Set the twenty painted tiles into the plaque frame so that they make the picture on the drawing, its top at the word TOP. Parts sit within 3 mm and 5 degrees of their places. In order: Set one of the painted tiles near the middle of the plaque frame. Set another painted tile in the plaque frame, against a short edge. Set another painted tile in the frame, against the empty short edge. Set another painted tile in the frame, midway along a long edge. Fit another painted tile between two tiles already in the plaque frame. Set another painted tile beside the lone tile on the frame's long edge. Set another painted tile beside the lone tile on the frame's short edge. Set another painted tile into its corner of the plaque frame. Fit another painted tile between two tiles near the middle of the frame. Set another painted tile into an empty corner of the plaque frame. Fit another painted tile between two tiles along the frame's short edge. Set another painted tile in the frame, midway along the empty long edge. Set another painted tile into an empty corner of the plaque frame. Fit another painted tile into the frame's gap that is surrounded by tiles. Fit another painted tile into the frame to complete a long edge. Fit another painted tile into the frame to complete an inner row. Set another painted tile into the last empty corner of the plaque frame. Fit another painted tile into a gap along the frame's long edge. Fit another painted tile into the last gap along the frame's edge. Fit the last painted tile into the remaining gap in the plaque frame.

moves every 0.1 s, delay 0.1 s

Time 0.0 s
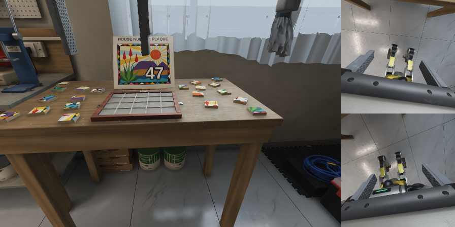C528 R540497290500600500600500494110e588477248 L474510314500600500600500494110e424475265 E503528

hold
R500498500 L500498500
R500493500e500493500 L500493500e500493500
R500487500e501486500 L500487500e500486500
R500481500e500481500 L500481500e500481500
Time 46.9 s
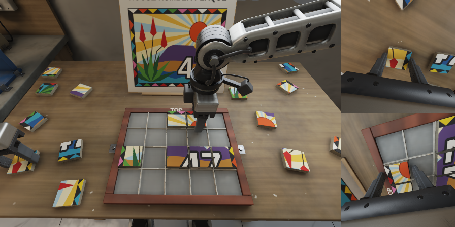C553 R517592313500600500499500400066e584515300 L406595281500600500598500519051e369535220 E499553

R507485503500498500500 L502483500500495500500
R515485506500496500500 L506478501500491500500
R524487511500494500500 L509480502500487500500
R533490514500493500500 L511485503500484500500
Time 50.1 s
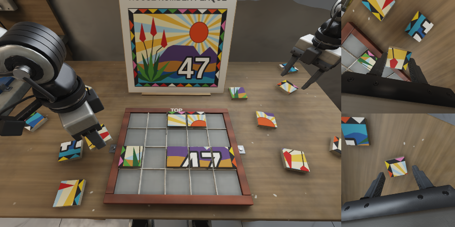C553 R603588350499600500550501414066e612523279 L455584294500600500435500576051e387514277 E499553

L515499504500482500500
L515500504500482500500
L516500504500482500500
L516500503500482499500
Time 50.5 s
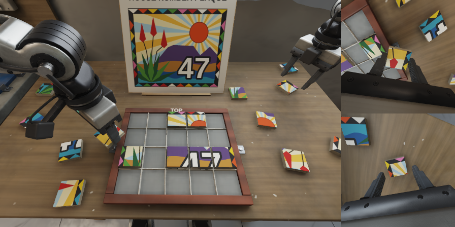C553 R603588350499600500550501414066e612523279 L462584296499600500417500556051e393512284 E499553

L515500503500482499500
L515500504500482500500
L515502504500482500500
L515505504500482500500
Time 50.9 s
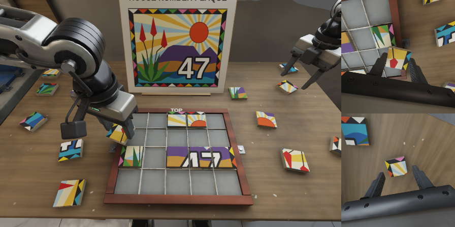C553 R603588350499600500550501414066e612523279 L468585297500600499405500531051e399512289 E499553

L514507504500482500500e515497510
L512507503500482500500e515499509
L508506502500485500500e510501506
L506505501500489500500
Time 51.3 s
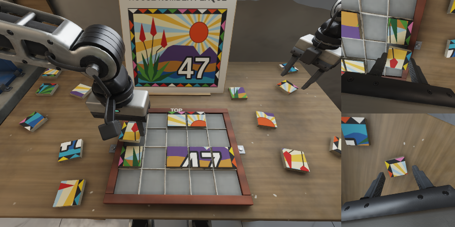C553 R603588350499600500550501414066e612523279 L473588299500600499400500505051e405511293 E499553

hold
L501501500
L500500500500500500500
hold
R500501500 L500500500
R500508501500500499500 L500503500
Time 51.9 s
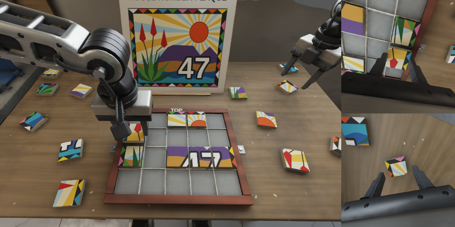C553 R603588350499600500550501414066e612523279 L474588299500600499400500500051e406512293 E499553

R499515503 L500506499
R499516503e496502505 L499508499
R500513501500499500500 L498508499
R501508501 L498506500
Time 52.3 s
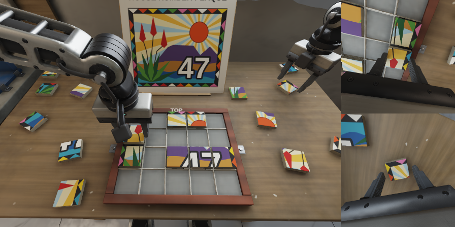C553 R602594351500600500550500414066e611524281 L474591298500600499400500501051e406513294 E499553

R501505500500500500480 L500504500500500500515
hold
R499500499
hold
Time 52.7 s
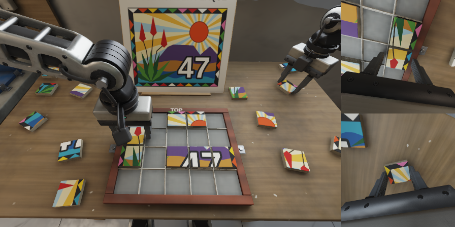C553 R603595351500600500551500414051e611524281 L474592298500600499400500501066e406514294 E499553

R500500500500500500495
hold
hold
R499495500 L500495500
R498489499 L499490501500501500500
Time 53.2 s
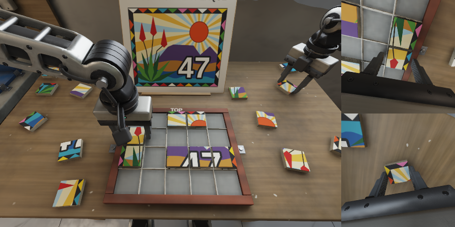C553 R602595351500600500551500414051e611524281 L474592298500600499400500500066e406513294 E499553

R493482497499501500500 L494486505501502499500
R486479493499504500500 L487485511500503500500
R476480488500506500500 L479487518500505500500
R468485483500508500500 L473490524500507500500
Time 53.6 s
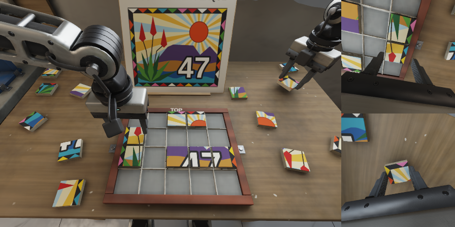C553 R598588348500600500547500412051e612521278 L470586302500600499400500504066e400511289 E499553

R461490479500509500500 L466493529500507500500
R457494477499509501500 L462496533500507500500
R455497476499509501500 L460499534500507500500e483503485
R454499476500509500500 L461500534501507500500
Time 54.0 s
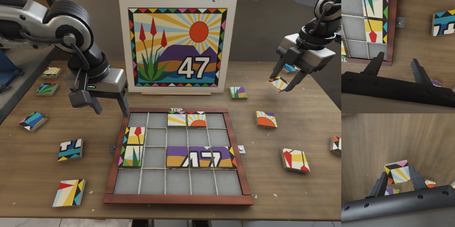C553 R581584339500600500535500406051e614519276 L455584315501600499401501515066e391513282 E499553

R454500475500508500500e495493505 L461500534501507501500
R454500475499508501500e492493509 L460501534500507501500
R455500476499509501500e490493511 L460503535500507500500
R455501476500509500500 L462505534501507500500
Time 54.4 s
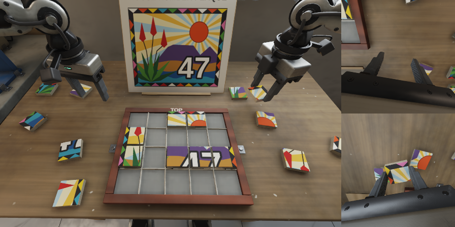C553 R560584328500600500523500403051e610516280 L437584330500600499403501525066e388516279 E499553

R455502476500509500500 L465507531501507501500
R455505476500509500500 L470508527501507501500
R459507478500509501500 L478507520501505500500
R465508481499509501500 L485506514501504500500
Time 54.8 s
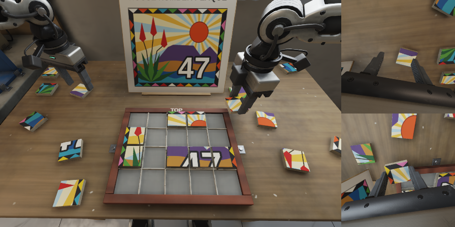C553 R541585318501600500510500400051e602514288 L422587343500600500406500535066e388519281 E499553

R474506486499507500500 L492503507
R483505491500505500500 L498501503
R491503495
hold
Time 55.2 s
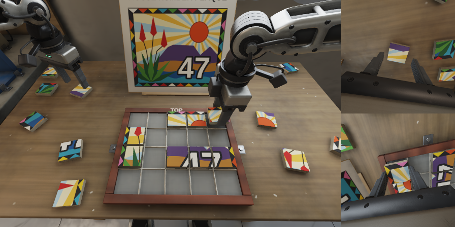C553 R531588312500600500500500400051e597515292 L420588345500600500407500537066e389520281 E499553

hold
hold
R501503501500501500500 L500507499
R502507501500502500500 L500515499499501500500
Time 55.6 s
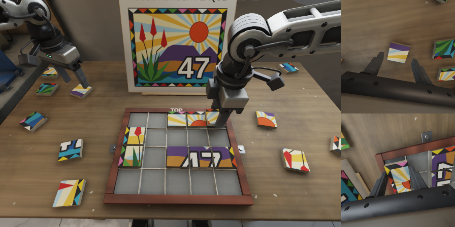C553 R530589312500600500500500400051e597515292 L420589345500600501407500537066e389520281 E499553

R503509501e500500500 L500517499
R503508502 L500514499
R501506502 L500508499
R500505500500500500515 L500504498500500500480
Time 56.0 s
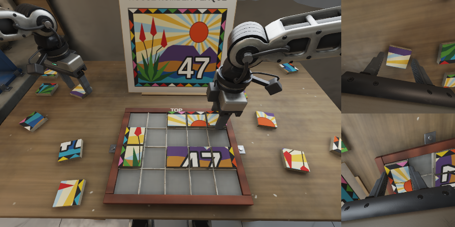C553 R531592313500600500499500400051e597516293 L420595345500600500408500538066e389522282 E499553

L500502499
L500501501
hold
hold
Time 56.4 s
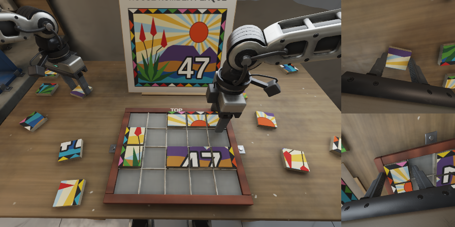C553 R531593313500600500498500400066e597516293 L420596345500600500408500538051e389523282 E499553

L500501500500500500495
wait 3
R500495500500500499500 L500496500
R501490500 L500490500
R507486498501502500500 L506482497501499499500
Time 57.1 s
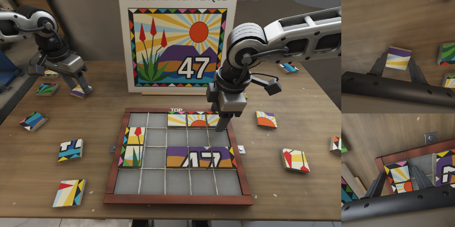C553 R531591313501600500498500400066e597515292 L420594345500600500408500538051e389522282 E499553

R516484496501504500500 L514478492501497500500
R527486493500507500500 L524479486500496500500
R536490491500509500500 L532484482499495500500e504488502
R544494489500510500500 L539490478499494500500e506489504
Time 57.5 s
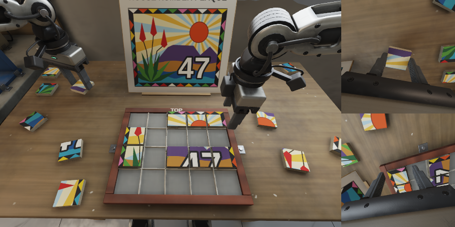C553 R542585310501600501489501401066e607514283 L429586339500600500405500533051e389517281 E499553

R549496488500511500500 L544494475500494500500e508491506
R551498487499511500500 L546497474500495500500
R551499487499510499500 L546499474500495499500
R551500487500510499500 L546500475500494499500
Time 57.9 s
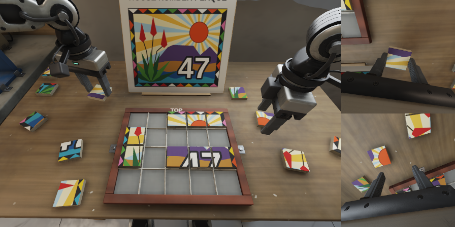C553 R564584304500600500473500404066e622519262 L449584328500600501403500525051e393514285 E499553

R551500487500510500500 L545500474499494500500
R552500488500510500500 L546500474499495500500
R552500488500510499500 L546500474500495500500e528492517
R552502488500510499500 L545500474500494499500e530491516
